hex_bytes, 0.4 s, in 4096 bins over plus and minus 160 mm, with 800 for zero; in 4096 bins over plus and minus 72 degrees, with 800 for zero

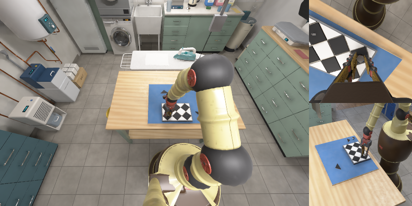R 116 862 400, 0 100 0, -86 0 -50, 26. Base. Camera 1809, 0 86 51, 100 0 0

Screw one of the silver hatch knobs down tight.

800800800800800829BA7800800800
